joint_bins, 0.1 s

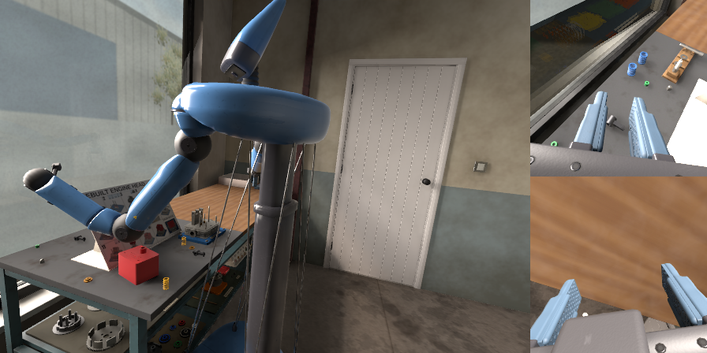R joints 52 57 47 0 -102 -102, 468 -707 157, 4 -5 -100, 77 -64 6, 94. L joints 33 29 94 54 -98 120, 620 377 204, 61 -58 -53, -72 -69 -8, 27. Torso joints 614. Base. Camera -548 800 527, 51 -84 -17, -85 -53 8

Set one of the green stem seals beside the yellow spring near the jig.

128 128 128 128 128 128 255 131 130 111 129 139 119 74 128 128 128 128
